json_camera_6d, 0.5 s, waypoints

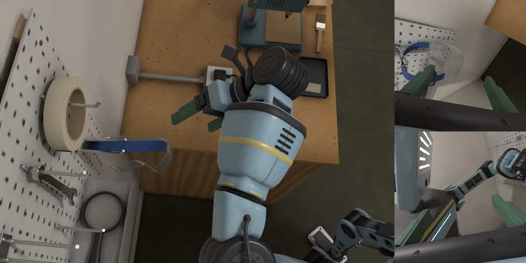R 437 -181 628, -40 87 -29, -91 -33 25, 110. L -2 -19 750, -67 36 65, 73 14 67, 89. Camera 1872, 4 -37 -93
{"right": {"position": [0.437, -0.181, 0.628], "rotation": [-0.123, -0.363, -0.924, -0.908, -0.334, 0.252], "gripper": 0.110}, "left": {"position": [-0.002, -0.019, 0.750], "rotation": [-0.149, -0.923, 0.354, 0.726, 0.141, 0.674], "gripper": 0.089}}

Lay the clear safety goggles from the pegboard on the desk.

{"right": {"position": [0.437, -0.181, 0.629], "rotation": [-0.123, -0.363, -0.923, -0.908, -0.334, 0.253], "gripper": 0.110}, "left": {"position": [-0.020, -0.038, 0.811], "rotation": [-0.302, -0.728, 0.615, 0.630, 0.332, 0.702], "gripper": 0.086}}
